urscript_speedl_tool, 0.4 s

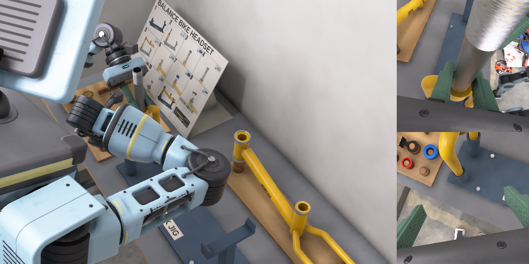R -200 1034 944, 18 88 44, 93 0 -38, 110. L -135 1000 1046, 45 57 -68, -83 0 -55, 25. Base. Camera 1276, 2 73 69, 100 -2 0

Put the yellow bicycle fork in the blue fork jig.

speedl(in_tool([0.000, 0.000, 0.000, 0.00, 0.00, 0.00]), a=5) # right
rq_move(0) # right
speedl(in_tool([-0.102, 0.002, 0.069, 0.00, 0.00, 0.00]), a=5) # left
rq_move(255) # left
set_base([0.000, 0.000, 0.000])
